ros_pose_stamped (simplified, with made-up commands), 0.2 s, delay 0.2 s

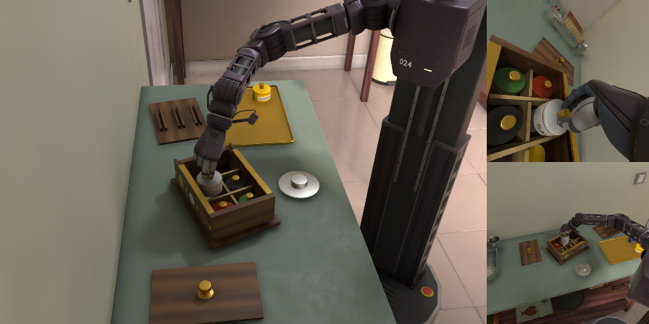R 637 -270 123, 10 -17 -98, 89 45 1, 14, tips 13 26 105, 19 53 105, 5 53 106, -8 34 52, -18 34 47. Base. Camera 1314 406 914, -60 -50 -62, -65 76 1
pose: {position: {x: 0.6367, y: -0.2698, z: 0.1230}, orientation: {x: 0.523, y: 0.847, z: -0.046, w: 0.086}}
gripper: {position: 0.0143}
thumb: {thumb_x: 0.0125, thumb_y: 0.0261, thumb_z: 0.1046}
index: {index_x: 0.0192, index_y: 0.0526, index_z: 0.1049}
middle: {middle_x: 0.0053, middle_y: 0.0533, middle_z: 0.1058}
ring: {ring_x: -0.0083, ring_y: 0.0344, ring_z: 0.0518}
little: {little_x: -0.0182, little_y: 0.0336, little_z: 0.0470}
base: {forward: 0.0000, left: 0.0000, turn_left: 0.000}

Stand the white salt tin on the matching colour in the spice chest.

pose: {position: {x: 0.6366, y: -0.2700, z: 0.0784}, orientation: {x: 0.523, y: 0.847, z: -0.046, w: 0.087}}
gripper: {position: 0.0002}
thumb: {thumb_x: 0.0126, thumb_y: 0.0308, thumb_z: 0.1036}
index: {index_x: 0.0192, index_y: 0.0516, index_z: 0.1049}
middle: {middle_x: 0.0052, middle_y: 0.0492, middle_z: 0.1040}
ring: {ring_x: -0.0084, ring_y: 0.0341, ring_z: 0.0520}
little: {little_x: -0.0180, little_y: 0.0336, little_z: 0.0470}
